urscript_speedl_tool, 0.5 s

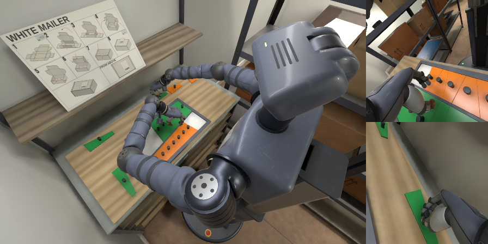R -173 858 799, 0 100 0, -99 0 14, 6, tips 15 33 124, 24 54 125, 6 55 125, -10 42 56, -22 42 51. L -33 801 530, 2 100 -3, -97 2 -23, 36, tips 15 -21 124, 24 -72 125, 6 -72 125, -10 -42 63, -22 -40 57. Base. Camera 889, 1 83 56, 100 -1 0

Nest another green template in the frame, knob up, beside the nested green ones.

speedl(in_tool([0.001, 0.001, -0.015, 0.00, 0.00, 0.00]), a=5) # right
rq_move(255) # right
set_thumb([0.000, 0.003, 0.000]) # right
set_index([0.001, 0.003, 0.000]) # right
set_middle([0.000, 0.000, 0.000]) # right
set_ring([0.000, 0.000, 0.000]) # right
set_little([0.000, 0.000, 0.000]) # right
speedl(in_tool([-0.030, 0.273, -0.005, -0.01, -0.02, -1.36]), a=5) # left
rq_move(160) # left
set_thumb([0.000, 0.000, 0.000]) # left
set_index([0.000, 0.000, 0.000]) # left
set_middle([0.000, 0.000, 0.000]) # left
set_ring([0.000, 0.002, 0.001]) # left
set_little([0.001, 0.002, 0.005]) # left
set_base([0.000, 0.000, 0.000])
